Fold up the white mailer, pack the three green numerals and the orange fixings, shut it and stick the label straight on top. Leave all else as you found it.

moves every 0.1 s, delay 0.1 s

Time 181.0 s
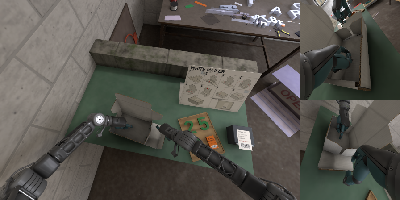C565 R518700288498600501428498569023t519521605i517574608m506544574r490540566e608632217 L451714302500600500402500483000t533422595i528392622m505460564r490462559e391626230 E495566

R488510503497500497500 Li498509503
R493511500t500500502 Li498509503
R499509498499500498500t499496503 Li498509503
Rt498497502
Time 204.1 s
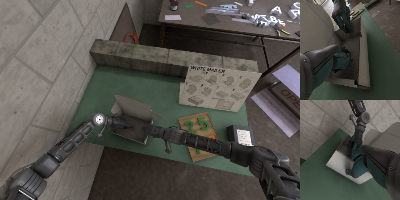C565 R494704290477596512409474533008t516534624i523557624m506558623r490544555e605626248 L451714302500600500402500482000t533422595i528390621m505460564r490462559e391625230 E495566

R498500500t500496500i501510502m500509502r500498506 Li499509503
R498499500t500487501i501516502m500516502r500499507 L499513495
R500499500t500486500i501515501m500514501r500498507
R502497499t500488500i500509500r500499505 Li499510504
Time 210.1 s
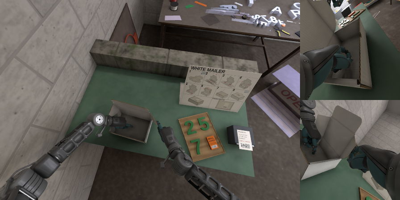C565 R515685288488591540473458587000t533578594i528610621m505541564r490538558e598634191 L451714302501600500402501482000t533422595i527391622m505460564r490462559e392626230 E495566

R478504495500495500500 Li501512503
R476504502500496499500i502498501
R476505506 Li502511503
R476504512500500500500i503499500 Li502510503
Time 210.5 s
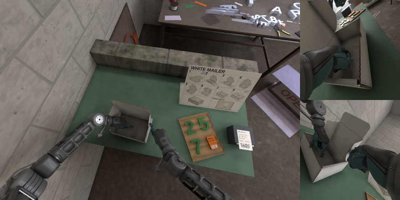C565 R506686287485591540468458585000t533578594i528610621m505541564r490538558e593637193 L451714302501600500402501482000t533422595i528392622m505460564r490462559e392626230 E495566

R478505515500503500500e474512513
R481504517500507500500e470512511
R484503517499509500500i501502499 Li502510503
R489503513499508500500i501503499e475507508
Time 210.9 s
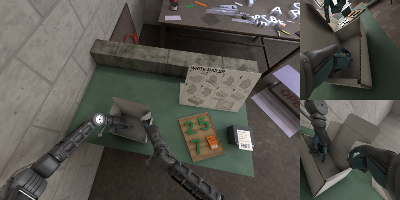C565 R496688294488590541473457587000t533578594i530607622m505541564r490538558e579643198 L451714302500600500402500481000t533422595i528391622m505460564r490462559e392626230 E495566

R495502510500507499500i500503499e485504509
R499502505500505499500e494502509
R500501501500503500500i500503499e499502507
R501501499i500503499 Li501510503
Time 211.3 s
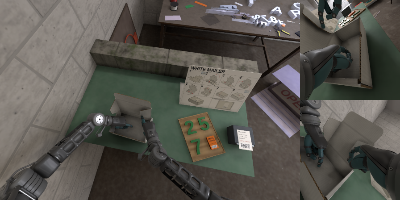C565 R493689298491591541481458589000t533578594i530609621m505541564r490538558e575644201 L451714302500600500402500481000t533422595i529391622m505460564r490462559e392626230 E495566

Ri499503499
hold
hold
R498498490496497499500 Li502509503
R494495481492493497500i499503499
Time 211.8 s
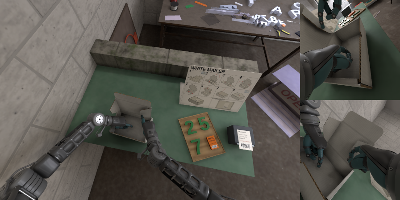C565 R493689298491591541481458589000t533578594i529610621m505541564r490538558e576644202 L451714302500600500402500481000t533422595i529391622m505460564r490462559e392626230 E495566

R492494475489491497500
R493495476489490497500
R495496476489490497500i500499501
R495496478490491496500i500498501
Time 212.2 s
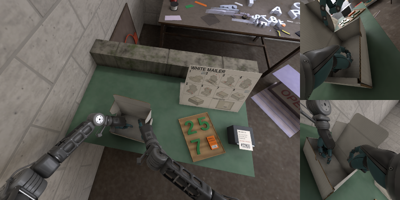C565 R489686288491596527468472590000t533578594i529612620m505541564r490538558e579643203 L450714302500600500402500481000t533422595i529390622m505460564r490462559e392626230 E495566

R497497485494494497500
Li501510502
hold
hold
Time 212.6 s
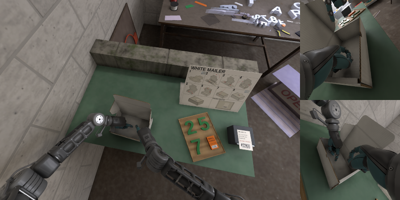C565 R488685284492598519461479590000t533578594i529610621m505541564r490538558e580643204 L450714302500600500402500481000t533422595i529390621m505460564r490462559e392626230 E495566

L501493490498501508500i501511503
L501473489498500509500
L498457491499498507500i501504502
L493452493500496504500i500492499
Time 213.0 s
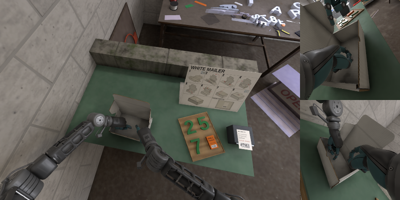C565 R488685283492598519461479590000t533578594i529610621m505541564r490538558e580643204 L451707299494600498402494481000t533422595i530401624m505460564r490462559e386621228 E495566

L487456488501495500500i499491498
R501501499499499500500 L481464485501494496500i499493498
R503499501497494499500 L471473488502492492500
R506497505494489497500 L464480494503490490500
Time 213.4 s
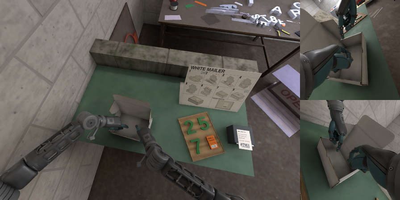C565 R488685283492598518459480589000t533578594i529610621m505541564r490538558e581643206 L445690295496600500404496473000t533422595i529391622m505460564r490462559e374611220 E495566

R505497509492486496500 L460488500505490488500
R500500511491486495500 L459493505505489487500
R493504515491487494500 L461497511506489487500
R487510518492487494500e488499543 L465498518507489488500
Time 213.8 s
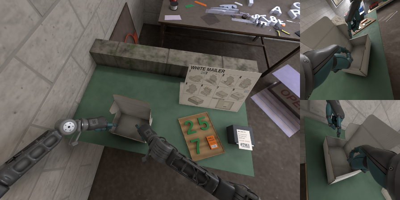C565 R489685286496600506442493581000t533578594i529610621m505541564r490538558e584643220 L429685295513599507410514459000t533422595i529390622m505460564r490462559e368604210 E495566

R483518520493488494500 L476500525507489489500
R485526519494491495500 L487502531506490490500
R488532513495494497500 L501504535505491492500e516524511
R493535507497496498500 L509504536505493494500e517522516
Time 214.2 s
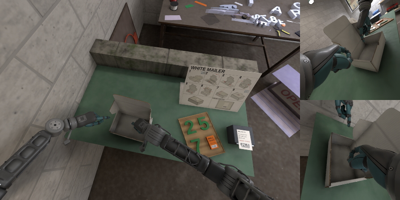C565 R483691293503600497431504572000t533578594i529610621m505541564r490538558e578643232 L421685305525595517419530450000t533422595i529390622m505460564r490462559e371608208 E495566

R497534503 L509502524503496496500
R499531501 L504501509
R499526499
R500521499
